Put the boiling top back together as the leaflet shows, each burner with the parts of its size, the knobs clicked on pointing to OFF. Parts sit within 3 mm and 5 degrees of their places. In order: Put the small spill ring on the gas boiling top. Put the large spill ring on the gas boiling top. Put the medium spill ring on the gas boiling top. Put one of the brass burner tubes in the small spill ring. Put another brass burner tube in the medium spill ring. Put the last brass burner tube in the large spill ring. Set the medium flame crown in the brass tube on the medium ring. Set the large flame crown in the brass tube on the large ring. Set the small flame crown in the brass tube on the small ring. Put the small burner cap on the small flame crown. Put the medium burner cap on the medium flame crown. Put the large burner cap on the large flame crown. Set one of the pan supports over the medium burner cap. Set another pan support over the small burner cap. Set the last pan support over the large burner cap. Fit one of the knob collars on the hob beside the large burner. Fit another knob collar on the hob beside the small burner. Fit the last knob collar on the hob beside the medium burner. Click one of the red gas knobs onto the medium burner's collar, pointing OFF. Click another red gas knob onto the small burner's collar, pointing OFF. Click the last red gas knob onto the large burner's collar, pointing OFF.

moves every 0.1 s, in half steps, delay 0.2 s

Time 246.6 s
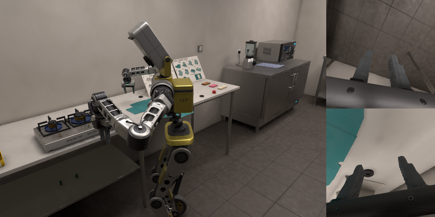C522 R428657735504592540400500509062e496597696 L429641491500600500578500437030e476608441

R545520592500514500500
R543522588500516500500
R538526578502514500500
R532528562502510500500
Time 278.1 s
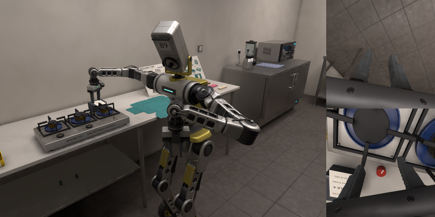C522 R378642645495600501461500408058e448597667 L512641456500600500600500499030e580608446

R535500594498514496500
R529498584500512496500e530506512
R526500570500510496500
R518500550500508498500
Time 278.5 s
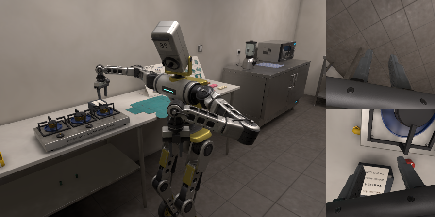C522 R385642663498600500452499412058e456597671 L512641456500600500600500499030e580608446

R512500532500506498500
R506500516
hold
hold
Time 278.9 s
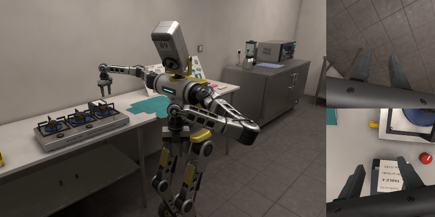C522 R388642673500600500447500415058e460598672 L512641456500600500600500499030e580609446

B499500499
B494500492
B483500478
R504500504 B470501463
L502498504 B460502450
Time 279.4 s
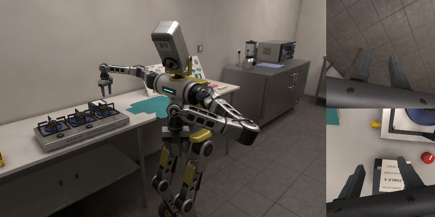C522 R390642675500600500447500415058e461598673 L511641457500600500600500498030e579609446

B452503440
R502498500 B447503434
L500498500 B445503431
R502500502 B447503432
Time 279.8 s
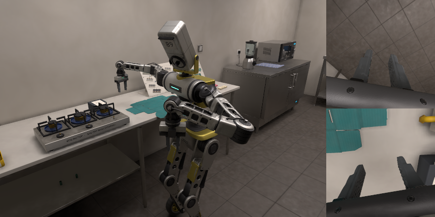C522 R427642708500600500433500426058e503598697 L509641472500600500598500481030e573609451

B451503437
B457503446
B466502457
R496500498 L500502498 B477501471
